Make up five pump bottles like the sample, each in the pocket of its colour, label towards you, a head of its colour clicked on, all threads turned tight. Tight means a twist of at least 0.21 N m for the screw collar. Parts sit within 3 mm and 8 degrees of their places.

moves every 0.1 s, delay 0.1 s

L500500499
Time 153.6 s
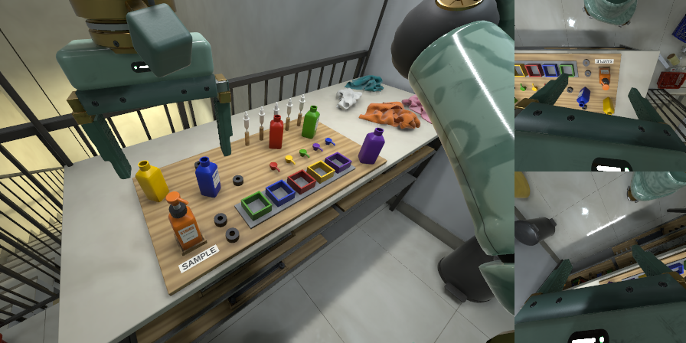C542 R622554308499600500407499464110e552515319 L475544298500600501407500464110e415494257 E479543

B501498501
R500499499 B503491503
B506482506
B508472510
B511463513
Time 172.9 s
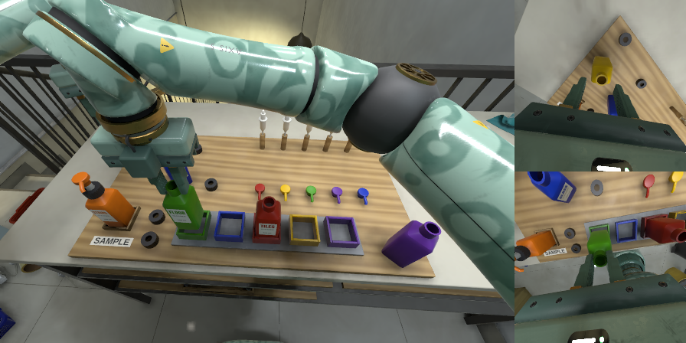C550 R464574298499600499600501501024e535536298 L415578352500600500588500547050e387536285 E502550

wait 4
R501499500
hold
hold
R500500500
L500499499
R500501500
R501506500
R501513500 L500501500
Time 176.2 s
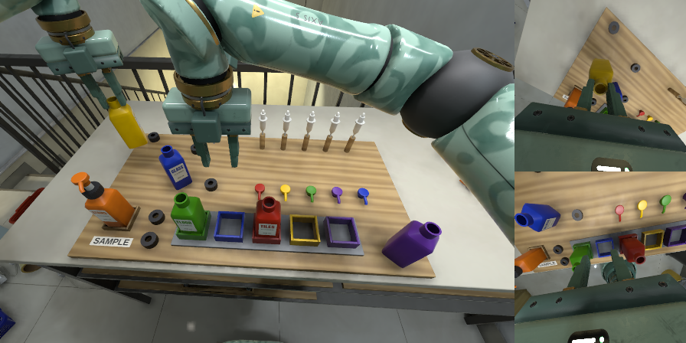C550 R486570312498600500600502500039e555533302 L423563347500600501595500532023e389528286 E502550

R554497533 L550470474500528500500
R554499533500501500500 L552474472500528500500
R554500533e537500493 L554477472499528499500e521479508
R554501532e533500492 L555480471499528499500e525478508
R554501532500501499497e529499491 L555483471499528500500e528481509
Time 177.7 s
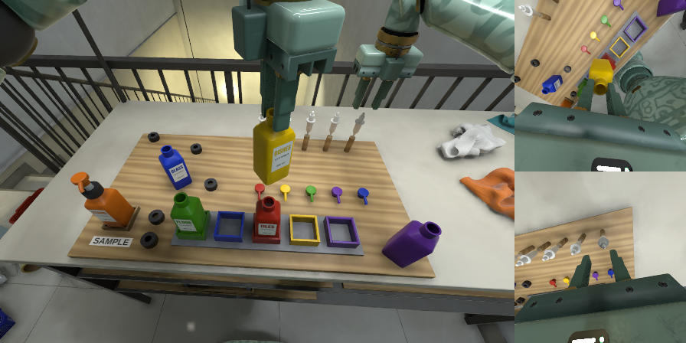C550 R567575362498600500600502497036e591530295 L511547303500600501532501405023e444517302 E502550

R499499500 L534548482500528500500
L524553487500527499500
L514548493500522499500
L506537497500516500500
L501520498500508500500
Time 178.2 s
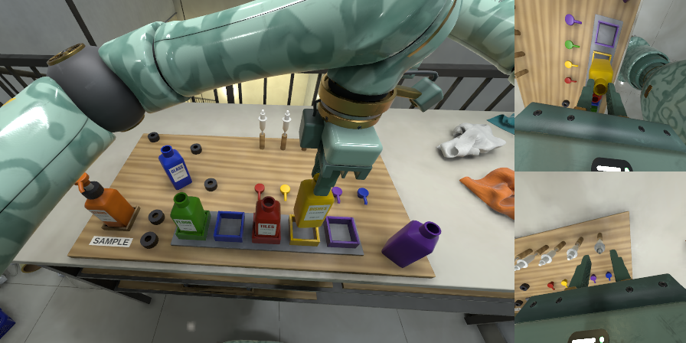C550 R568576363499600500600501497036e591530295 L524571296500600501488501401023e455539303 E502550

hold
hold
L500499500500500500500
hold
hold
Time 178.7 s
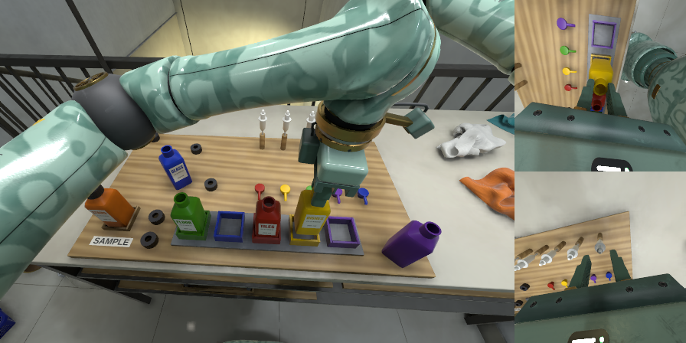C550 R568576363499600500600501497036e591530295 L525574296500600501483501401023e455541304 E502550

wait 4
R499499499
hold
hold
hold
R500514500 L499507499500499500500
R500527500500500500489 L499514499500498500500
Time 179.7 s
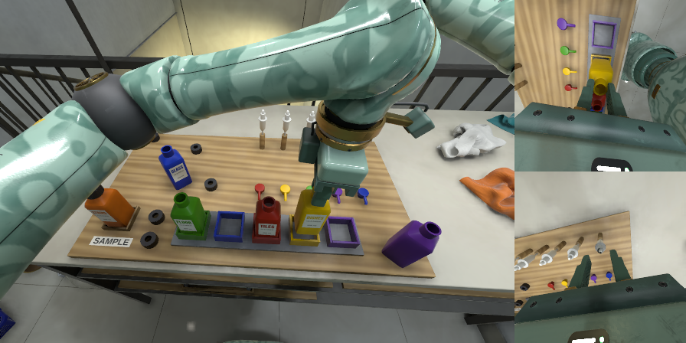C550 R567576363499600501600501497036e591531295 L525574296500600501483501401023e455541304 E502550

R500527500 L499519500
R500516499 L500520500
R500506499 L500517499
R500501499500500500485 L500511499
L500505499
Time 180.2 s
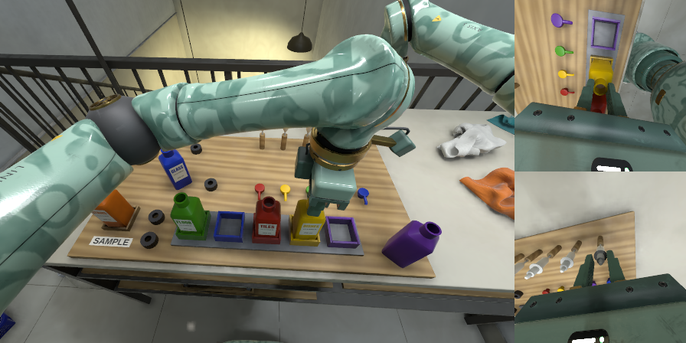C550 R567586363499600500600501496025e592536295 L524583296500600501485501401023e455548303 E502550

R500500499 L500502499500500500518
hold
R500500500500500500497
hold
R500498500 L500499500
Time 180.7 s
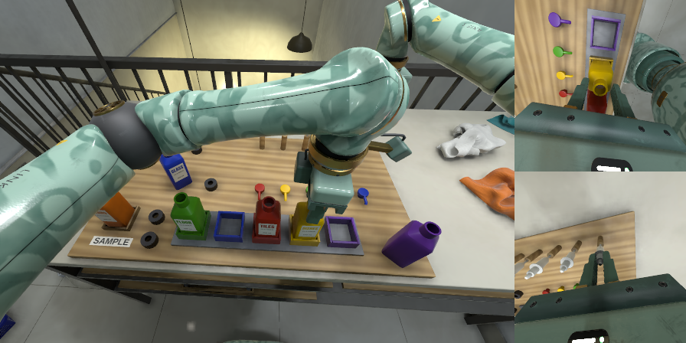C550 R567586363499600500600501496012e592536295 L524585296500600501485501401041e455550303 E502550

R500489499 L500498500
R500477499 L499496500500498500500
R500464499 L499488499500490500500
R498454497 L497480500500480500500
R491451486 L483477508500467500500e481471505
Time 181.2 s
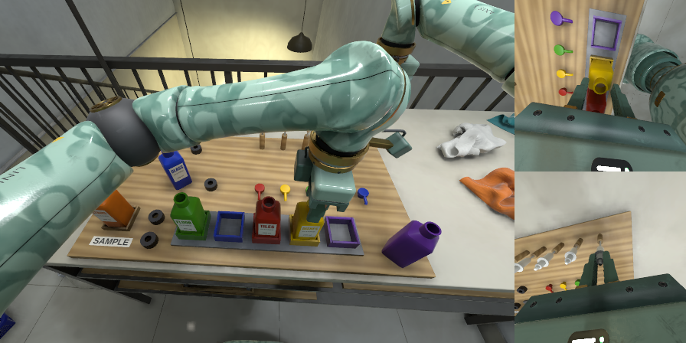C550 R567575363499600500600501497012e590528295 L524582296500600500494500400041e454544304 E502550

R482454472 L466478516500457500503e463470505
R474464460e518486488 L452483522500452500500
R469472453e518491488 L445489525500452500500
R467481450 L442495527500452500500
R466484448 L441497528500452500504
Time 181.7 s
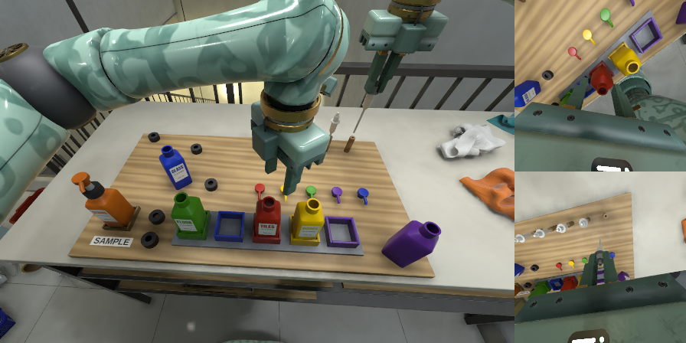C550 R556555345499600501600501497012e598520289 L503573306501600501567500426044e428531304 E502550

R466486447 L441499528500452500500
R466488446 L441500528500452501500
R465490446 L441502528499452501500
R465492446 L441503528499452501500
R465495447 L441504528500452501500
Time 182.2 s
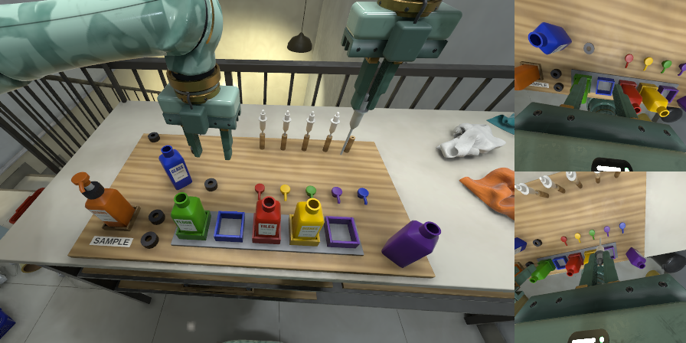C550 R538549318499600501600501497012e599519288 L472574321501600500600499506048e402526294 E502550

R466498448 L444506527500454501503
R472501456e481510513 L454508522500462500500
R480504468 L467509516500472500500
R489504483 L482506508501485501500
R496502493
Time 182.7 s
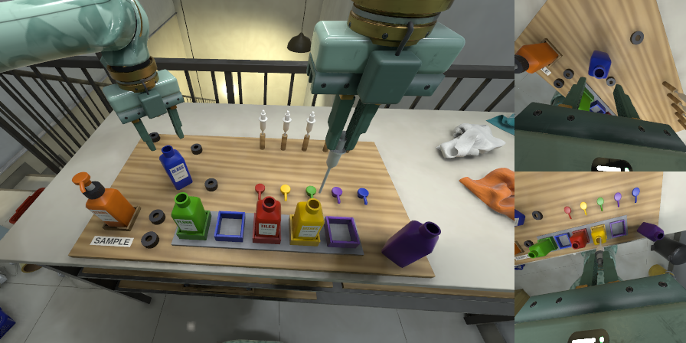C550 R525549297500600500600500497012e591522293 L448578333501600500574499567051e391527287 E502550

hold
R500500499 L501500500
hold
hold
hold
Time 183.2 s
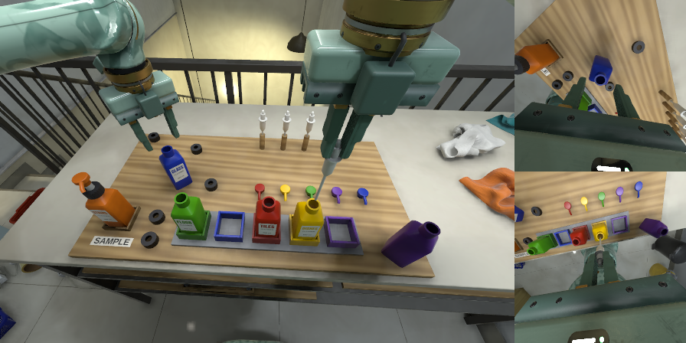C550 R524550296499600500600501497012e591523294 L448578333500600501573499568051e391527287 E502550

R500517499
R500535500
R501546500
R501548500
R500543499
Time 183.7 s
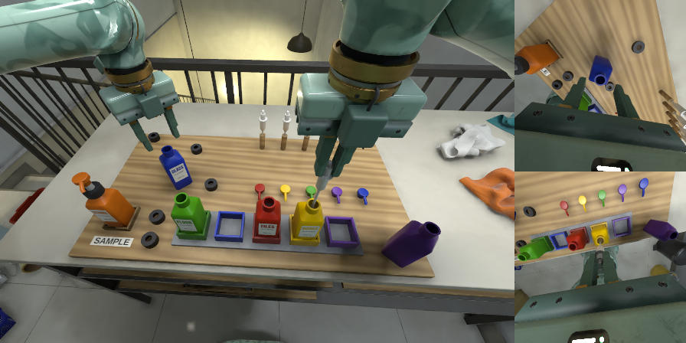C550 R524564296500600500600500497012e593535295 L448578333500600501573499568051e391527287 E502550

R500535499 L500499499
R500525499
R500516499 L500501499
R500510499 L500512499
R500506500 L500522500500500500486
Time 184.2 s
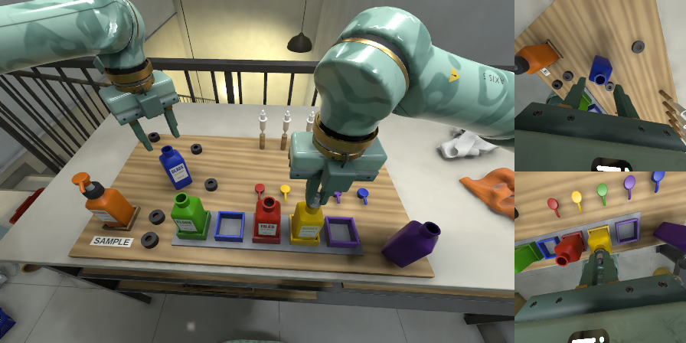C550 R524579296500600500600500497012e594543294 L448578333500600501573499568051e390528287 E502550

L500522500
R500500500500500500517 L500515499
L500507499
hold
hold
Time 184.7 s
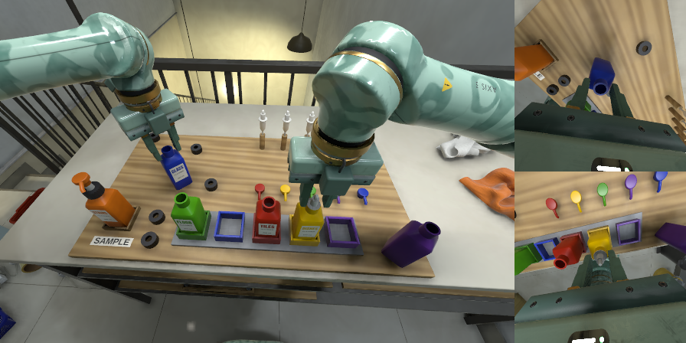C550 R524581296500600500600500497029e594544294 L448587333500600501573499568037e390532288 E502550

R500499499 L500499499500500500483
R500498499
R500497499
R500494500
R500489500501500500500
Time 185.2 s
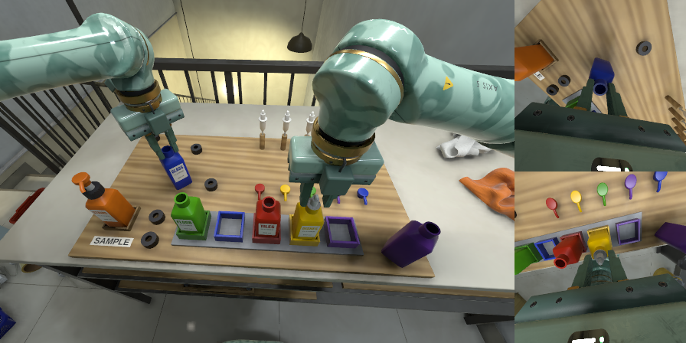C550 R524580296500600500600500497029e594544294 L448587333500600501573499568023e390532288 E502550

R500483500502500500500 L500494500
R500478503503500500500 L501486499
R499477518503500500500e496485502 L504474496500503500500
R497480535502500500504 L509464491500507500500
R496487550502500500500 L517457484500512500500
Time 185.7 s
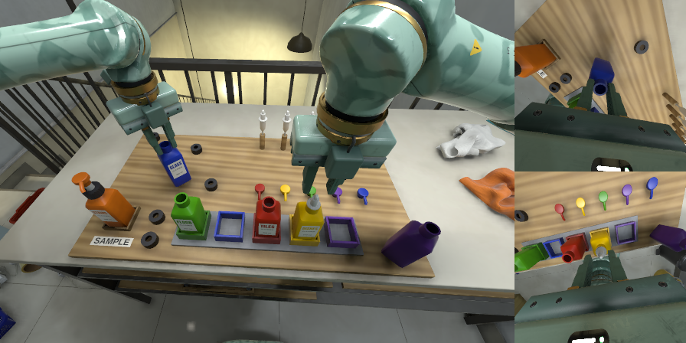C550 R524571299500600503600501497029e593537295 L448581333500600501574499567023e391529288 E502550

R496494559503500500500 L525453476500515500500
R496500563503500500500 L531455470500516500500
R496503564503500500503 L534460466499516500500
R495505564504500500500 L538468463499516500500
R495507564504500500500 L541476461499517500500
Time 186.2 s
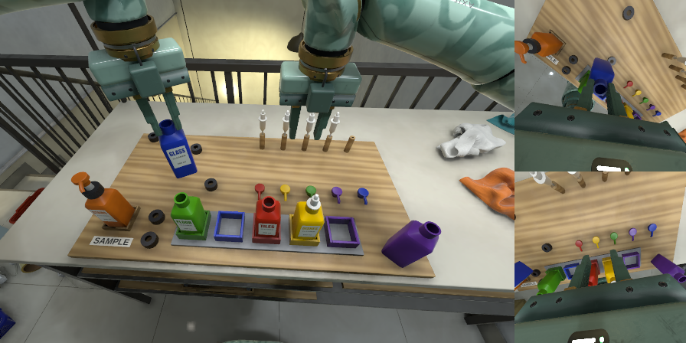C550 R521568333499600506600501497036e582530298 L463557318500600501590499543023e399512288 E502550

R496509564504500500500 L542492460500517500500
R496511561504500500500 L540510461500517500500
R496513549 L531532469499516500500
R497513536503500500500 L522547479499516499500
R499509520 L512547488499513499500
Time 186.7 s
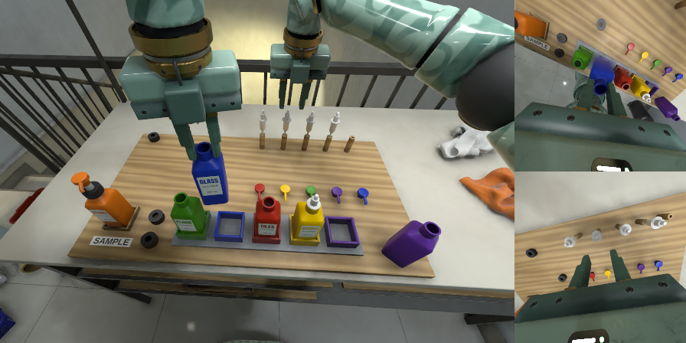C550 R519574362499600510600501497036e563531301 L482562300499600501599501515023e411514296 E502550

L505536494500509499500
L502520497500505499500
hold
hold
hold
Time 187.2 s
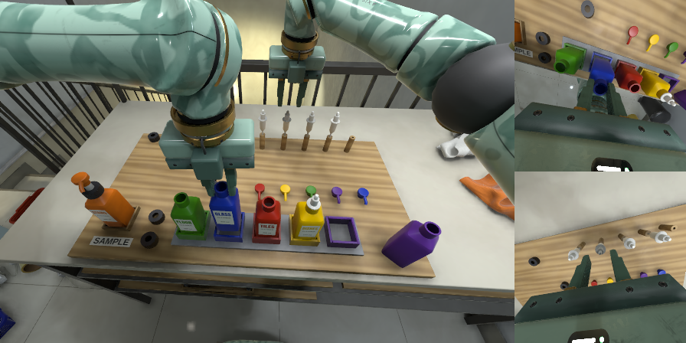C550 R519575365499599512600502497036e562532302 L485574298501600501600499503023e412523298 E502550

hold
R499514500 L500507500
R499527500500500500489 L500514500
R500526500e502520501 L500519500
R500515499 L500519499
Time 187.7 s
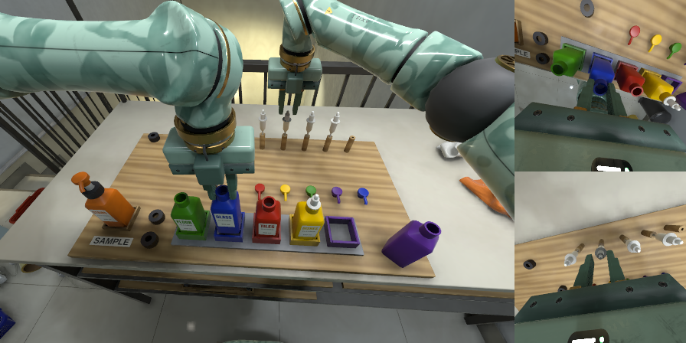C550 R519583365499599512600501496025e562535302 L485578298501600500600499503023e412525299 E502550

R500507499 L500516498
R500502499500500500484 L500512499
L500506500
L500502500500500500518
hold
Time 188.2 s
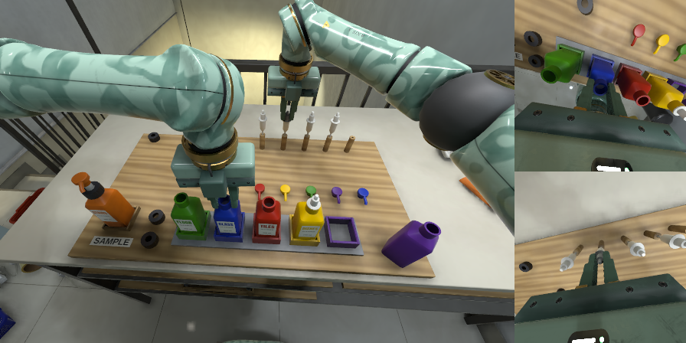C550 R519586366499599512600502496012e563539302 L485585298501600500600499503025e412530300 E502550

hold
hold
R500498500 L500499499
R500489500 L500498499
R500478499 L500496499501499500500
R500464499 L500488499501490501500
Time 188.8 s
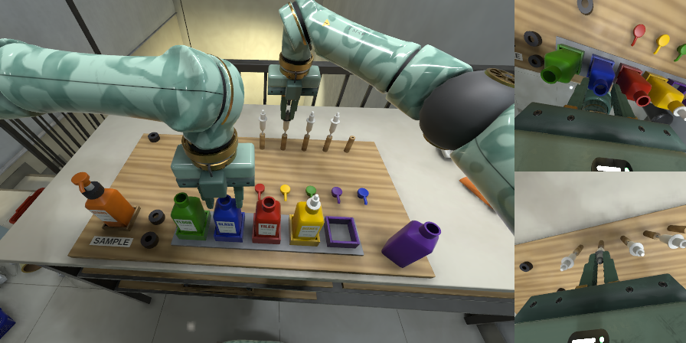C550 R519584366499599511600502496012e562538302 L485585298501600500600499503041e412530300 E502550

R499454496 L498480499501478501503
R496450483 L489472498502464500500
R493452466 L477471497502453501507
R490460451 L462482494502448501500
R488470443 L451498492502448502504
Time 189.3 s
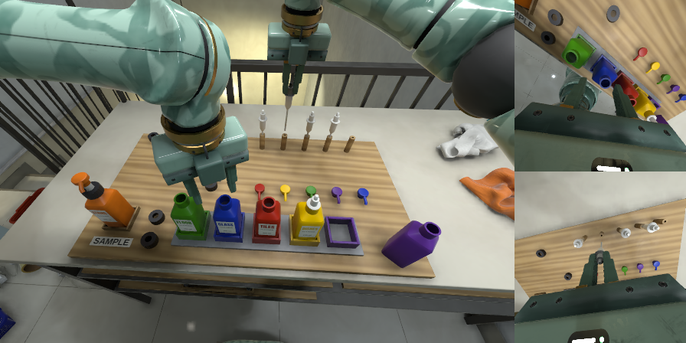C550 R517562359499599512600502497012e565524300 L480575298499600503587500549048e408516295 E502550

R486479438 L446513492501448503500
R486483436e515494496 L448522493501448503503
R487486435e508497498 L453530492500448503500
R487489435 L457535492500448503500
R486492435 L463542493499448504500
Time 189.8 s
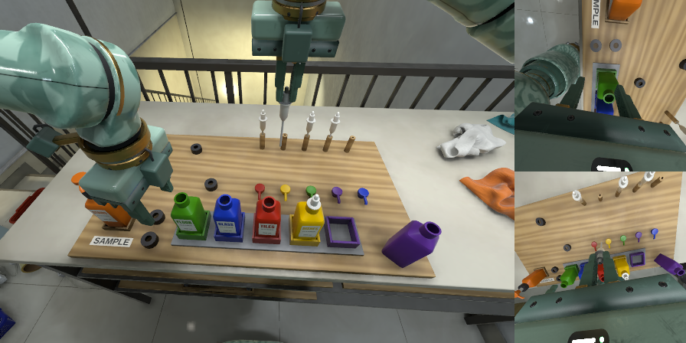C550 R511550327499599513600501497012e575519298 L454581294493600502510499599055e388513280 E502550

R486495437 L471545494499450504500
R489500447 L482541495499458503500
R492505461e492499501 L491531497499469502500
R496505479499500500500e496498500 L497517499500484501500
R499502492e497499500
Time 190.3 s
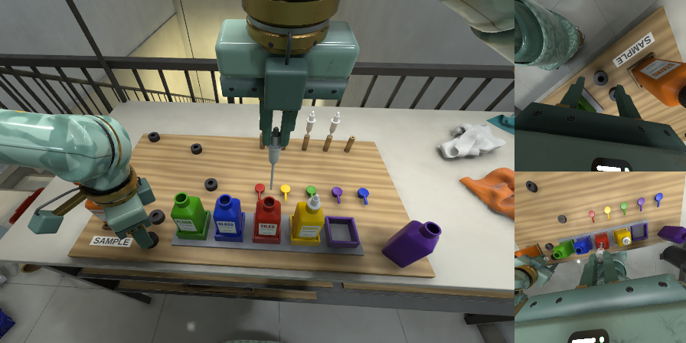C550 R505549299500599512600501497012e573518298 L441602291491599493435500576055e381523276 E502550

R500500498e499503501 L500500499500499500500
Re499500500 L500499500500500500500
hold
hold
hold
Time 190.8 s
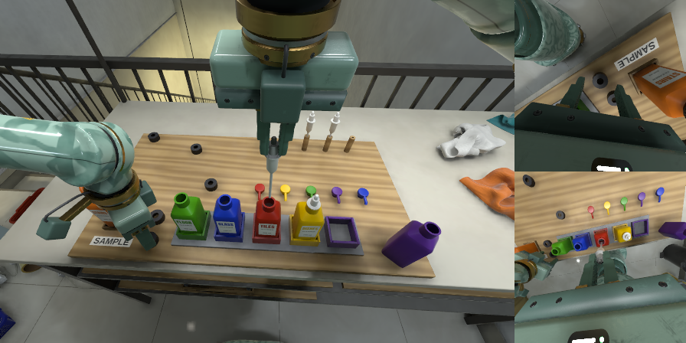C550 R505549297500599512600501497012e572518298 L441604292491599492432499573055e381523277 E502550

R500517499
R500534499
R500546500
R500549500
R500544499e502534504
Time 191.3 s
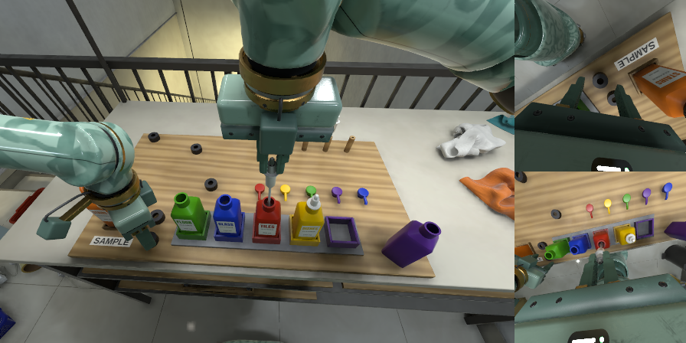C550 R504564297500599511600501497012e573530300 L441604292491599492432499573055e381523277 E502550

R500534499e502528502
R500524499
R501516499 L500502499
R500510499 L500512499
R500506500 L500522500500500500488
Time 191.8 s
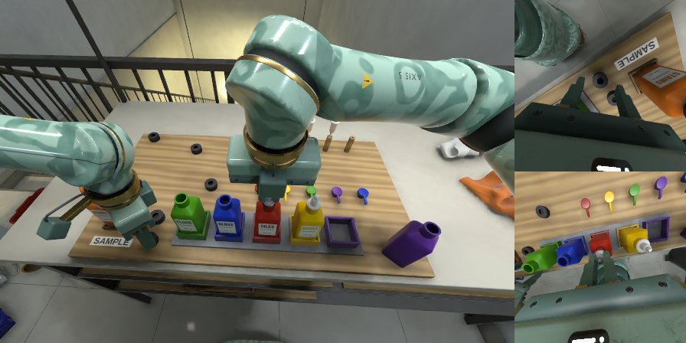C550 R505578297500599511600501496012e574539301 L441604292491599493432499573055e381524277 E502550

R500503500 L500522500
R500501500500500500517 L500515500
L500507499
hold
R500499499
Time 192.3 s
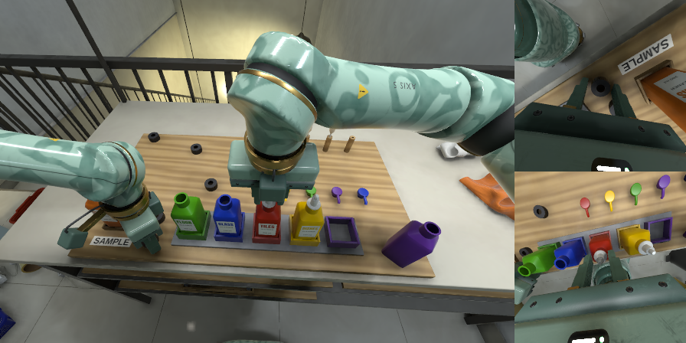C550 R504580297500599512600501497029e574540301 L441613292491599492432499573043e382529279 E502550

L500499500500500500479
R500498499
R500497499
R500493499
R500489499
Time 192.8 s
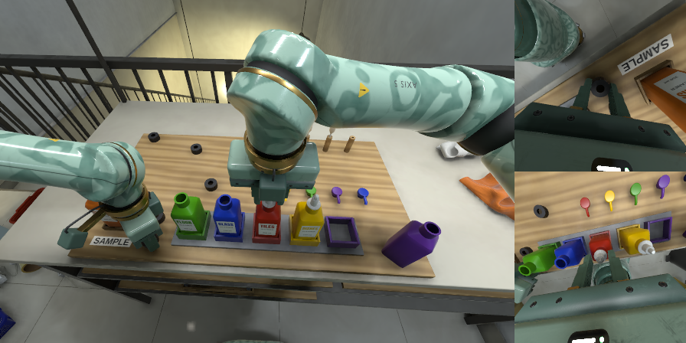C550 R504580297500599512600501497029e574540301 L441613292491599492432499573030e382529279 E502550

R500483500499500500500 L500494499
R502479502498500500500 L501486499
R511478514498500500500 L502474500500502500500
R522481528498500500503 L505463500500504500500
R530487541498500500500 L514453500500507500500
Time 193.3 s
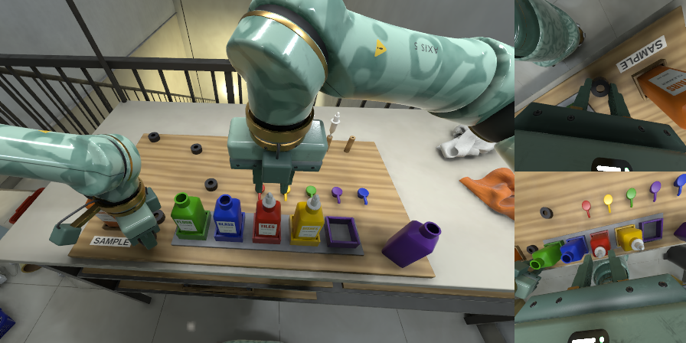C550 R506571300500600509600501497029e576534300 L441607292491599493433499574030e382525278 E502550

R534494548498500500500 L523448501500509500500
R537499551498500500500 L532449501500510501500
R537501551498500500503e519500493 L540453502499510501500
R537503550 L547460502499510500500
R537505551499501500500 L552466502500510499500
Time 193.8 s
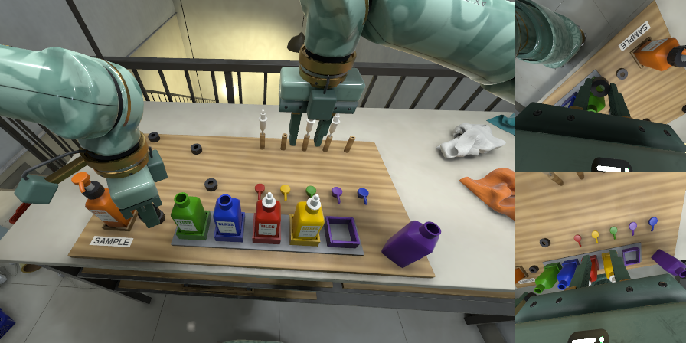C550 R525568326499600504600501497035e590530295 L457580292489599494446499584030e396504282 E502550

R537506551499501500500 L555471502500510499500
R536507550499500500500 L557475503500510499500
R536509551499500499500 L559480503500510499500
R535511549499500499500 L561483503500510499500
R528512540 L562487503500511499500
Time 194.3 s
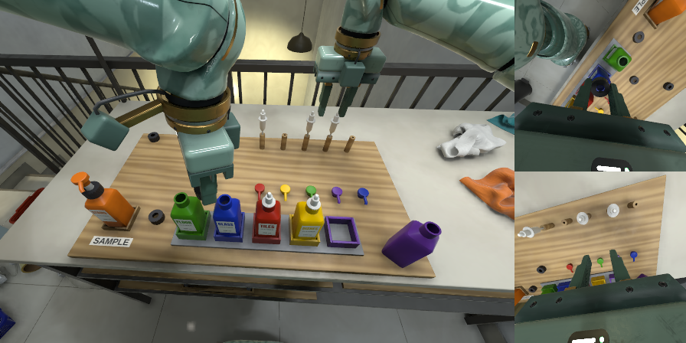C550 R542571351498600501600502496035e588529296 L483567294488599496461499592030e419496289 E502550

R520512528500500500500 L562490502500511499500
R511508515 L562494502500510499500
L561498502501509499500
L551502502501508499500
L537506501501506499500
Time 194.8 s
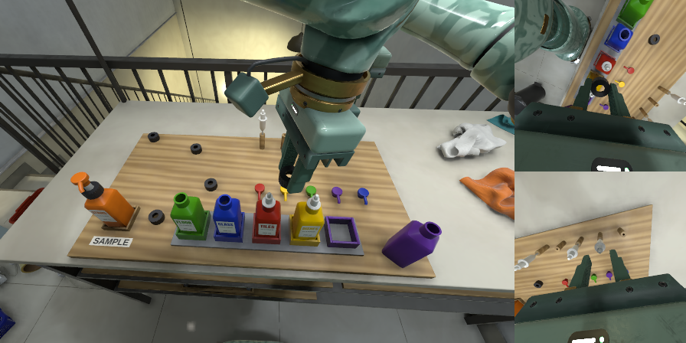C550 R551576363498600500600502496035e582530298 L517563295488599498480499598030e454497291 E502550

L519505501500503499500
hold
L501500500
hold
hold
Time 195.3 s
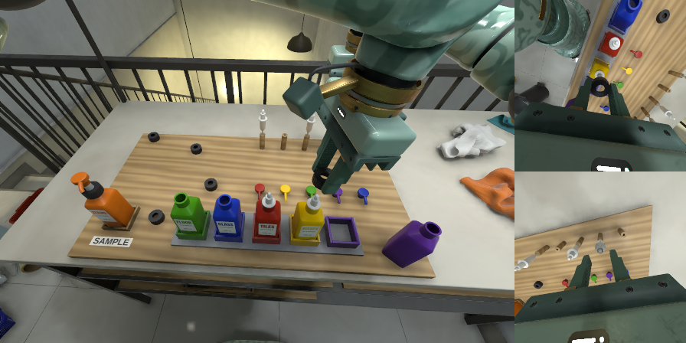C550 R551576364498600500600502496035e582530298 L524564296488599499484500599030e459500291 E502550

hold
hold
L499516500
L499531500500499500500
L500533500500493500500
